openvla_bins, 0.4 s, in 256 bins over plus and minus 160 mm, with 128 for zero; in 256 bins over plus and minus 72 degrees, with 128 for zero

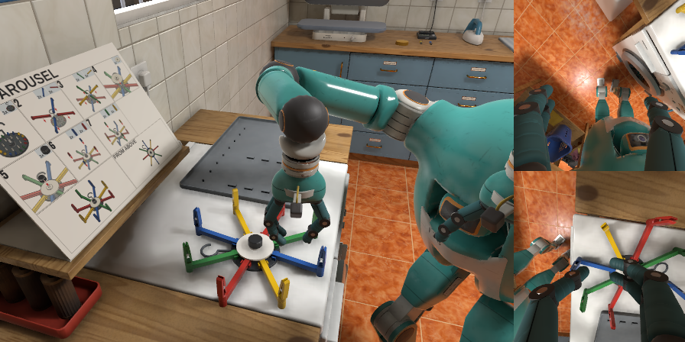R 70 119 663, 0 84 55, -100 -5 8, 29, tips 0 -23 145, 12 23 147, -12 23 147. L 328 132 503, 1 84 54, -51 -46 73, 126, tips 0 75 145, 12 -74 147, -12 -74 147. Base. Camera 589, -1 -84 -54

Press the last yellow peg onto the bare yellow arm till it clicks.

116 165 111 128 131 129 61 128 128 128 128 128 128 128 128 128 128 128 128 128 128 128 255 128 128 128 128 128 128 128 128 128 128 128 128
